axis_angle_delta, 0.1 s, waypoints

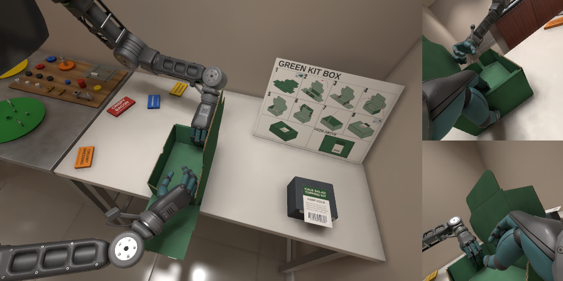R 489 -51 919, -21 92 -33, 85 34 41, 27, tips 15 25 124, 21 67 126, 4 67 126, -12 67 122. L 491 152 836, 0 -14 -99, 5 99 -14, 18, tips 15 -34 123, 21 -67 126, 4 -66 125, -13 -65 121. Base. Camera 617 -319 1455, -10 60 -79, 97 24 7

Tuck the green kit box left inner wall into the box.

right position: -1.5 0.8 0.5; rotation: -0.63 -0.53 0.57 21.8; gripper: 1.9; thumb: 0.0 0.8 -0.1; index: 0.0 -0.5 -0.1; middle: 0.0 -0.3 -0.1; ring: 0.0 0.0 0.0
left position: -0.1 0.0 0.0; rotation: -0.48 0.36 -0.80 0.1; gripper: 0.0; thumb: 0.2 -2.3 -0.9; index: -0.1 1.6 -0.6; middle: 0.0 0.8 -0.2; ring: 0.0 0.2 -0.1
base: 0.0 0.0 0.0
